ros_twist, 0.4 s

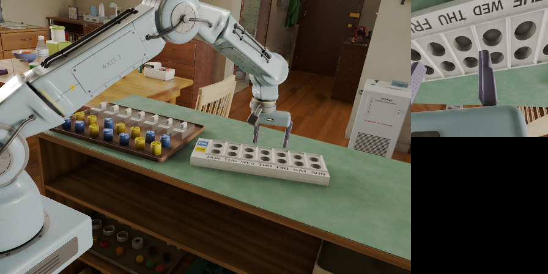R 627 -303 95, 0 0 -100, -29 96 0, 72. Base. Camera -247 -546 469, 83 39 -39, 45 -89 8

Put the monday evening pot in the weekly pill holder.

twist: {linear: {x: 0.028, y: 0.008, z: -0.022}, angular: {x: 0.00, y: 0.00, z: 0.04}}
gripper: {position: 0.072}
cmd_vel: {linear: {x: 0.000, y: 0.000}, angular: {z: 0.000}}
